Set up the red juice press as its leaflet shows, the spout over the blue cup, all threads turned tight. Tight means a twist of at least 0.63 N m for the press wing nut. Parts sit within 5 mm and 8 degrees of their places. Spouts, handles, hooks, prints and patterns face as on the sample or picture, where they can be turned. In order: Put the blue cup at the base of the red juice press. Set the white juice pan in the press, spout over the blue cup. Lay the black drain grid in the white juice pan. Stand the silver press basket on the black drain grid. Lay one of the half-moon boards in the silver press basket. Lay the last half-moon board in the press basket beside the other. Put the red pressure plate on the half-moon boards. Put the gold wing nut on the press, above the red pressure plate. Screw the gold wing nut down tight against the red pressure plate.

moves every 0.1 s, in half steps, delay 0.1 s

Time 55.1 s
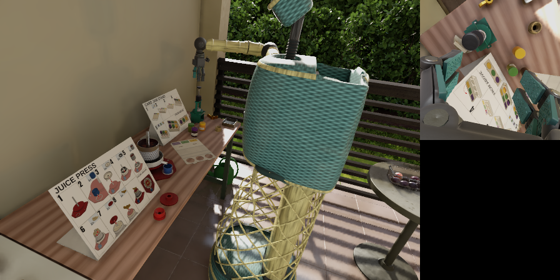C528 R486609684499600501534501406086e608553687

R429568573500524502500
R435582561500524502500
R440592552502522501500
R448602539502522501500
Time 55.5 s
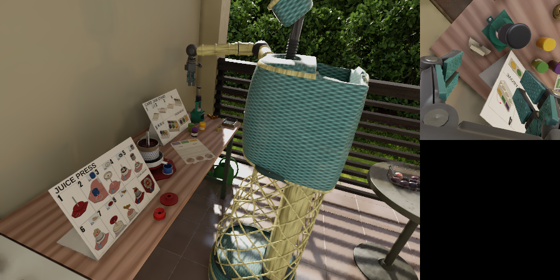C528 R472624699500600500517500401086e592552687

R454610530502522501500
R464618523500520502500
R473620515500518502500
R483614508500516502500
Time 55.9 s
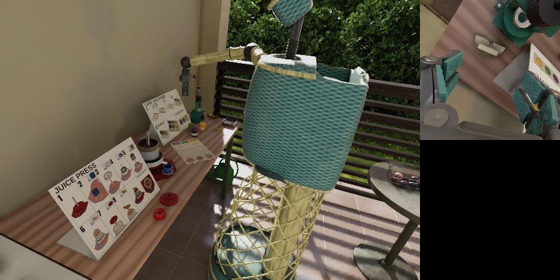C528 R463647706500600500501500400086e578557686

R490602502500512502500e469540499
R496578499502508500500e484538500
R500552498502506500500e485524499
R499524496
